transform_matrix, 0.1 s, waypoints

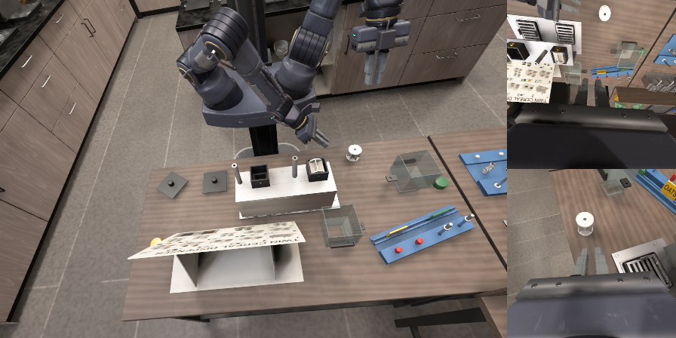R 311 233 88, 26 69 -68, 96 -26 10, 12. L 379 302 403, 34 0 -94, 0 100 0, 12. Base. Camera 896 22 832, -56 -7 -83, 6 99 -13
right matrix: 0.107 0.960 0.258 0.311 0.680 -0.260 0.685 0.233 0.725 0.102 -0.681 0.088; gripper: 0.012
left matrix: -0.941 0.003 0.338 0.379 0.004 1.000 0.001 0.302 -0.338 0.003 -0.941 0.403; gripper: 0.012
base: 0.000 0.000 0.000

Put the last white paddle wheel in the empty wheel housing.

right matrix: 0.212 0.944 0.254 0.305 0.607 -0.330 0.722 0.267 0.766 0.001 -0.643 0.070
left matrix: -0.944 0.003 0.330 0.379 0.003 1.000 0.000 0.302 -0.330 0.001 -0.944 0.403
base: -0.001 -0.001 0.000
